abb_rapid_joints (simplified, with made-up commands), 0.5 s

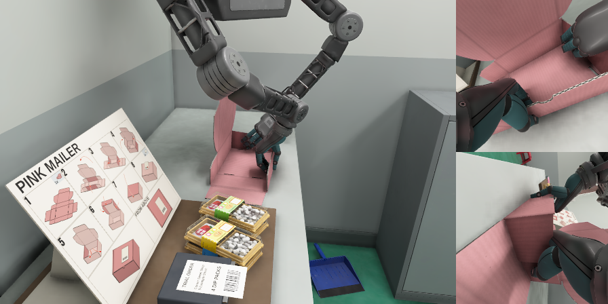R joints -51 39 -21 98 -63 35 -13, 65 -177 822, 60 36 -72, -47 88 6, 0, tips 3 41 123, 21 52 126, 4 54 125, -13 56 121. L joints -37 -1 -76 72 -57 -83 133, -107 -83 818, -18 -15 -97, -75 -61 24, 0, tips 15 -37 123, 20 -47 122, 4 -52 123, -13 -54 121. Torso joints 576. Base. Camera -717 851 1358, 60 -69 -40, -75 -66 1
T_ROB_R: MoveAbsJ [-51.4,38.6,-20.9,97.6,-62.9,35.1,-12.9], v10, fine, tool0;
T_ROB_R: g_MoveTo 0.0;
T_ROB_R: Set_thumb [3.1,41.4,122.6];
T_ROB_R: Set_index [21.4,52.3,125.5];
T_ROB_R: Set_middle [4.2,54.4,125.1];
T_ROB_R: Set_ring [-12.9,55.9,121.5];
T_ROB_L: MoveAbsJ [-36.6,-1.0,-75.7,72.3,-57.3,-83.3,132.8], v10, fine, tool0;
T_ROB_L: g_MoveTo 0.0;
T_ROB_L: Set_thumb [14.6,-36.7,123.4];
T_ROB_L: Set_index [20.3,-47.4,122.5];
T_ROB_L: Set_middle [4.5,-51.9,123.2];
T_ROB_L: Set_ring [-12.7,-54.0,121.0];
Set_torso [576.4];
Set_base [0.0,0.0,0.0];

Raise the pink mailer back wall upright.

T_ROB_R: MoveAbsJ [-49.9,37.0,-21.1,94.7,-62.9,36.2,-14.6], v30, fine, tool0;
T_ROB_R: Set_thumb [15.9,58.3,117.8];
T_ROB_R: Set_index [20.1,42.8,121.3];
T_ROB_R: Set_middle [4.5,49.8,123.3];
T_ROB_R: Set_ring [-12.3,53.0,120.5];
T_ROB_L: MoveAbsJ [-37.0,-0.2,-75.4,74.1,-57.3,-84.0,132.3], v20, fine, tool0;
T_ROB_L: g_MoveTo 8.5;
T_ROB_L: Set_thumb [15.0,-30.2,123.3];
T_ROB_L: Set_index [20.5,-53.8,122.9];
T_ROB_L: Set_middle [4.3,-58.2,123.9];
T_ROB_L: Set_ring [-12.6,-62.4,121.4];
Set_torso [574.8];
Set_base [0.0,0.1,0.0];
